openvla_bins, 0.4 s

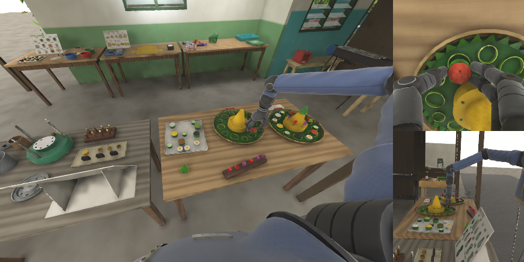R 424 -9 984, 0 70 71, -99 10 -9, 42, tips 0 -32 176, 15 32 178, -15 33 178. Base. Camera 1549, 0 -69 -72

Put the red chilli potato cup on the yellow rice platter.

129 137 135 128 127 127 46 128 128 128 128 128 128 128 128 128 128 128 128
